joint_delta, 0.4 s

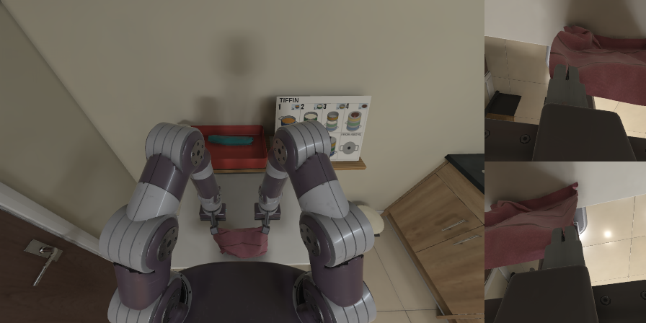R joints -19 33 17 123 0 9 19, 332 -95 283, -4 -1 -100, 0 -100 1, 2. L joints -16 28 25 120 0 10 17, 329 110 283, -5 2 -100, 0 -100 -2, 2. Torso joints 889. Base. Head 0 48. Camera 21 0 1014, 67 0 -74, 0 -100 0

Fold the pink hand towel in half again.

R531572492404484487486498 L529573492409502479469498 B500500500
